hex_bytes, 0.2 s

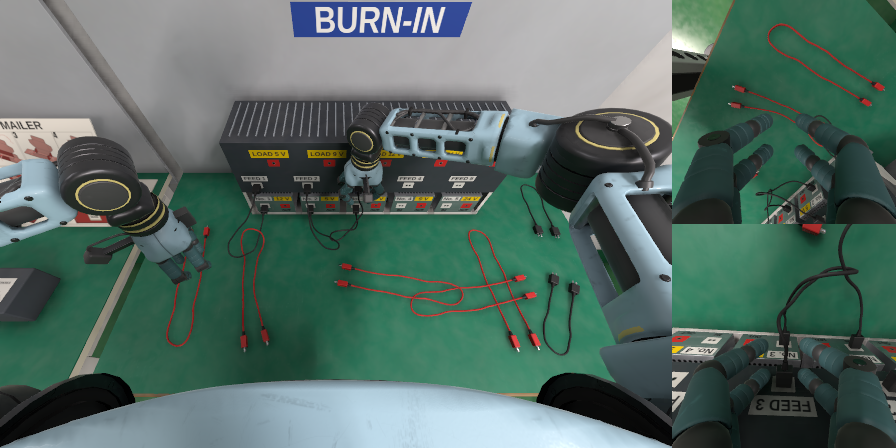R 61 508 424, 0 99 14, -100 1 -7, 30, tips 18 -23 131, 19 23 131, -19 23 131, -19 -23 131. L -266 432 201, 0 100 -1, -58 0 82, 22, tips 19 19 131, 19 -19 131, -19 -19 131, -19 19 131. Base. Head 0 57. Camera 650, 0 84 55, 100 0 0

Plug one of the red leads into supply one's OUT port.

88D80C6F5800800800BCE8008008008008008008008008008008008007AF76094C80A7EFBA6CE3800800800800800800800800800800800800800800800800800
